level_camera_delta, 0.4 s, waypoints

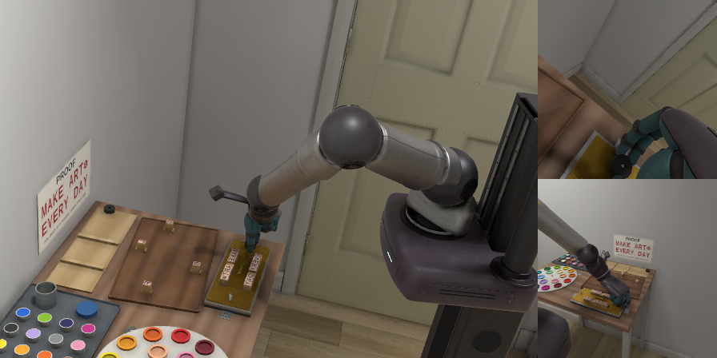R 98 971 1357, 0 100 0, 11 0 99, 18, tips 14 29 124, 24 63 125, 6 61 124, -10 43 56, -22 42 51. Base. Camera 1005, 7 51 86, 99 -14 0

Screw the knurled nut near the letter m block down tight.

R498499499500619500485t504517495i499493498m500496498r500500500l500500500 B500500500
